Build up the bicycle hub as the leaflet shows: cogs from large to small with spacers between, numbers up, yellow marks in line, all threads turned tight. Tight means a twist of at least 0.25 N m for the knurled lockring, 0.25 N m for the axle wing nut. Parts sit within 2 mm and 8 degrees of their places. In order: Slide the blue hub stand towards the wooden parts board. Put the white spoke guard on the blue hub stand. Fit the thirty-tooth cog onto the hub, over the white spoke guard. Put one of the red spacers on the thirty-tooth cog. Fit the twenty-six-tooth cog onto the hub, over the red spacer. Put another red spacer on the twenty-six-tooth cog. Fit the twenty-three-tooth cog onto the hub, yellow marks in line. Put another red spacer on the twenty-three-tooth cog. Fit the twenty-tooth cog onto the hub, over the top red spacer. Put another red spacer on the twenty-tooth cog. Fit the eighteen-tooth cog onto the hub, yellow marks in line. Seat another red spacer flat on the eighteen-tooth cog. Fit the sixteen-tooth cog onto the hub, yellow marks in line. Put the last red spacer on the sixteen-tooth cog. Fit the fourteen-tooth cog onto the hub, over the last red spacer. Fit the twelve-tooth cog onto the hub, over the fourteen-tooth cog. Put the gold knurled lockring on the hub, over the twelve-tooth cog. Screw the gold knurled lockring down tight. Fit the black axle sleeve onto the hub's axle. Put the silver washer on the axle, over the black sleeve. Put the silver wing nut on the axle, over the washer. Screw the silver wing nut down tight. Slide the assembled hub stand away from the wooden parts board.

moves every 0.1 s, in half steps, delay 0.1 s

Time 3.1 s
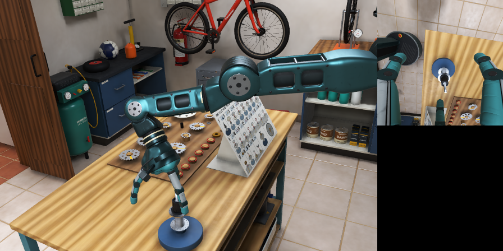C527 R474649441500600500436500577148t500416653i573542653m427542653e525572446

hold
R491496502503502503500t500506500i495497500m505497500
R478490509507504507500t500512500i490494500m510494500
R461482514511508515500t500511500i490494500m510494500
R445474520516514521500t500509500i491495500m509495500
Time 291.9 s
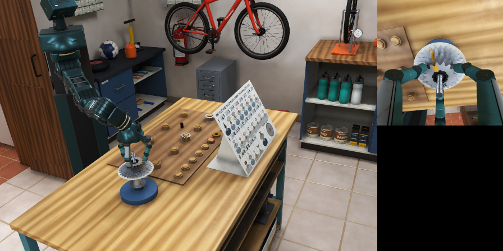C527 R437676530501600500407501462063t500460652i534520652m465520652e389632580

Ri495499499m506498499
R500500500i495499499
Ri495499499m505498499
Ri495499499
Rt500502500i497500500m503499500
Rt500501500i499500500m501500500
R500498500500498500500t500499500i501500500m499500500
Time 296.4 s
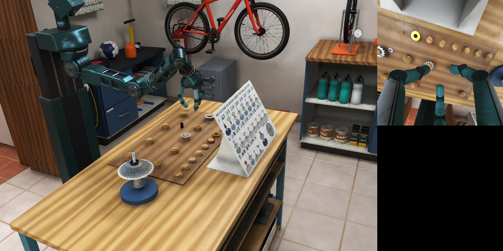C527 R495659616500600500432500426048t500467653i528516652m472516652e434638626

R499500496 B500500519
hold
R498500496
hold
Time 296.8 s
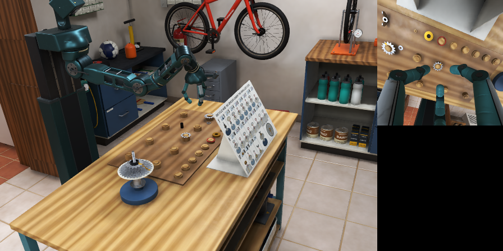C527 R499659626500600500437500422048t500467653i528516652m472516652e437638632

hold
hold
R510518499500510500500
R518538498500522500500
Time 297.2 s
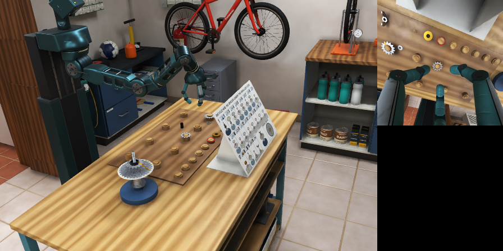C527 R498659626500600500437500422048t500467653i528516652m472516652e437638632

R524554498500532500500
R528560495500536498500
R530562495500536498500
R528564495498536500500
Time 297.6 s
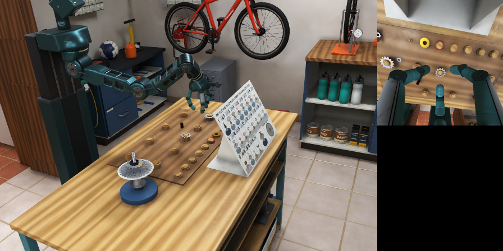C527 R503669625500600500422500437048t500467653i528516652m472516652e436644634

R525564493498538500500
R523564492500538498500
R521564492500538498500
R519564492500536498500
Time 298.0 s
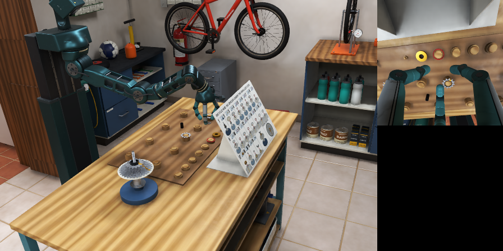C527 R509683623499600500408500462048t500467653i528516652m472516652e435649636

R516564494498528498500
R510560497498518500500
R504536498
R500512498500502498500
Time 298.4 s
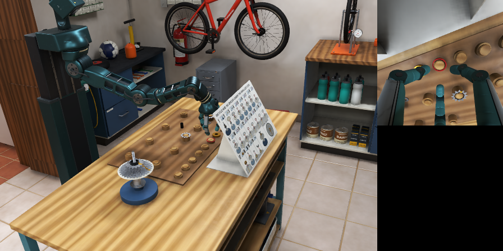C527 R512697622499600500402499482048t500467653i528516652m472516652e434653638

R500500500
hold
hold
hold
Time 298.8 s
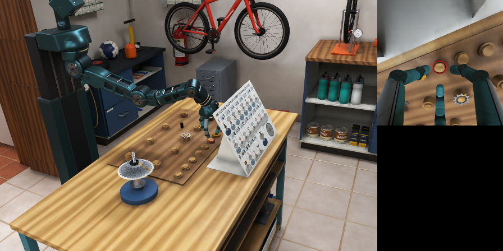C527 R512698622500600500401500483048t500467653i528516652m472516652e433654639

hold
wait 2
R502514500500506500500
R502528500500514500500
R502536500500514500500
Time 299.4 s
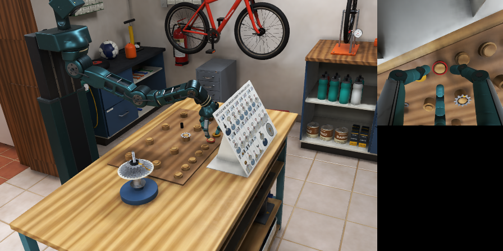C527 R513700622500600500401500486048t500467653i528516652m472516652e433654639

R502534500500512500500
R500530500500508500500
R500522500
R500512500
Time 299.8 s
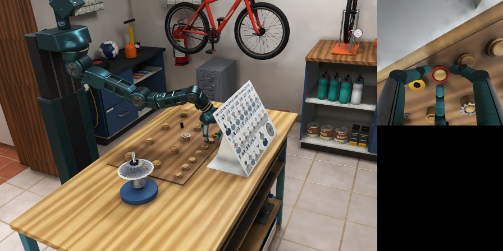C527 R513707622500600500400500494048t500467653i528516652m472516652e432656640

R500504500500500500500
hold
hold
Rt500503500i498499500m502499500
R500498500500498500500t500509500i493496500m507496500
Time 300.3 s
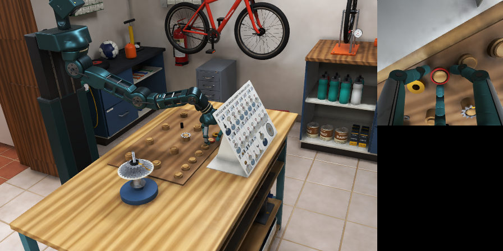C527 R513708622500600500400500494048t500467653i528516652m472516652e432657640

R500498500500496500500t500502499i498499499m502499499
Rt500504498i495497498m506497498
Rt500502500i499499500m502499500
Rt500505499i495497499m505497499
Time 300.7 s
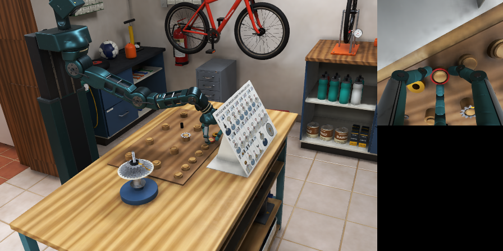C527 R513708622500600500400500492038t500473651i524514651m476514652e432657640

hold
Rm505497498
hold
hold
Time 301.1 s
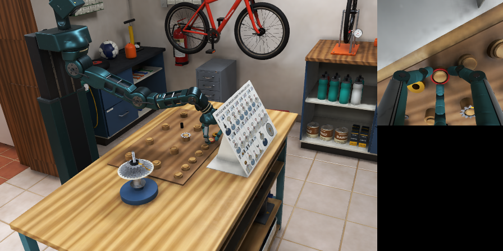C527 R513708622500600500400500492037t500474652i523513652m476514652e432657640

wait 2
R502500498
R502498498
R502488498
R500476498
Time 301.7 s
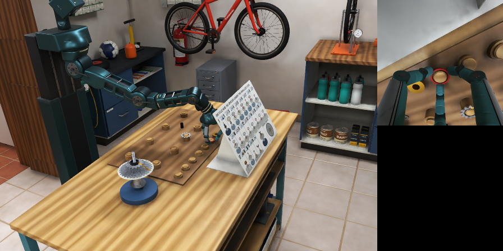C527 R513708622500600500400500492037t500474652i523513652m476514652e433656639

R493458489500502500500
R486442475500504500500
R471442449500510500500
R458454424500514500500
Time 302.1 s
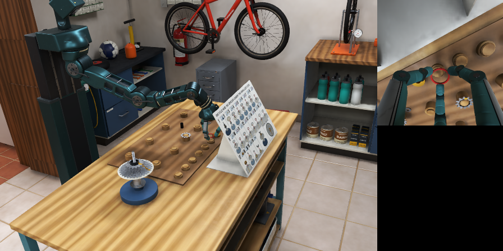C527 R512699619500600500400500493037t500474652i523513652m476514652e433655638

R449462414500516502500
R447460415500518502500
R444460417500518502500
R442460419500518500500i495499498m506498498
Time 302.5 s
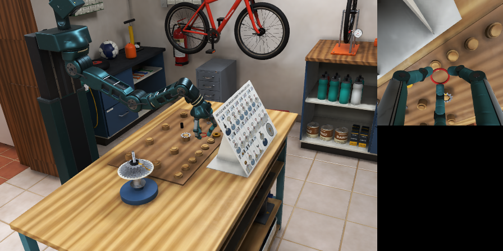C527 R502690602500600500400500505037t500474652i523513652m476514652e428656629

R442460419500518500500i495499498m506498498
R442460419500518502500i495499498m506498498
R440458421500518502500i495499499m505498498
R438458424500518500500i495499499m505498498
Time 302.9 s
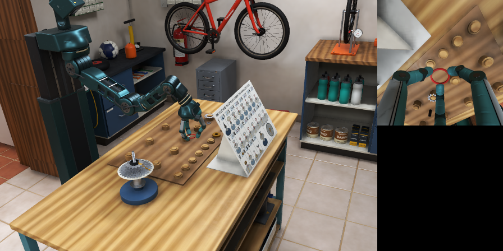C527 R489681584500600500402500519037t500474652i523513652m476514652e423655619

R437460426500518500500i495499499m505498498
R436458424500518502500i495499499m506498499
R436458424500518502500i495499499m506498499
R435460426500518500500i495499498m506498498
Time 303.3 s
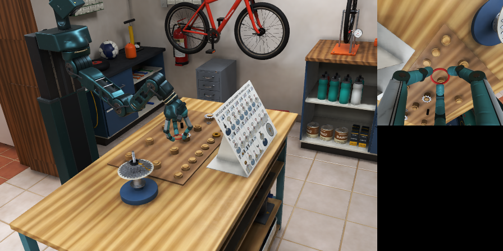C527 R475672568500600500405500532037t500474652i523513652m476514652e418652609

R433464426498518500500t500503500i495499499m506498498
R430468424498518500500i495499499m506498498
R427472427500520502500i495499499m505498498
R425476427500520502500t500503499i495499498m506498498
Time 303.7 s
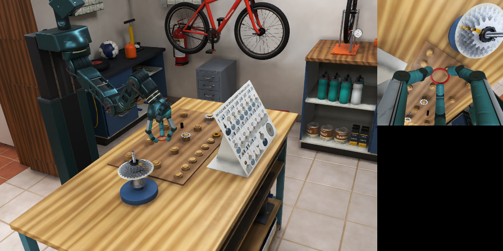C527 R461664551500600500410500544037t500474653i523513652m477514652e411646600

R423482429500518500500i495499498m506498498
R423488431498518500500i495499498m506498498
R432494442498516500500i495500499m505498498
R448496457500512500500i495500499m505498498
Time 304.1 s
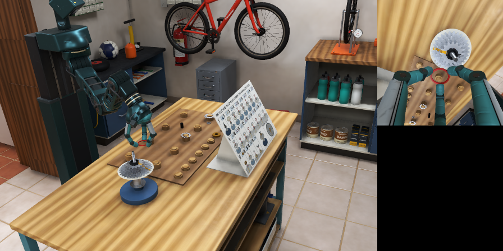C527 R444660536500600500418500557037t500474653i523513652m476514652e402641591

R470498477500508500500i495500499m506498498
Ri495500499m506498498
Ri495500498m506498498
Ri495500498m506498498
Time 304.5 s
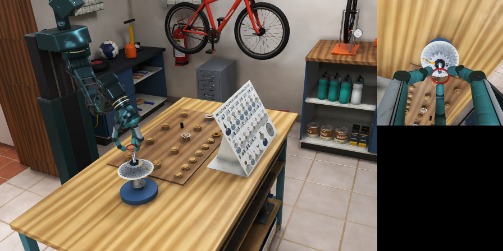C527 R437660530500600500422500562037t500474653i523513652m476514652e398640589

Ri495500498m506498498
Ri495500499m506498498
Ri495500499m506498498 E491500
Ri495500499m506498498 E469500
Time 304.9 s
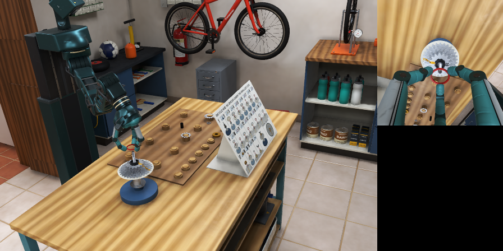C527 R437660530500600500422500562037t500474653i523513652m476514652e398640589

Ri495500499m506498498 E442500
Ri495500499m506498498 E425500
Ri495500499m506498498 E429500
Ri495500499m506498498 E453500
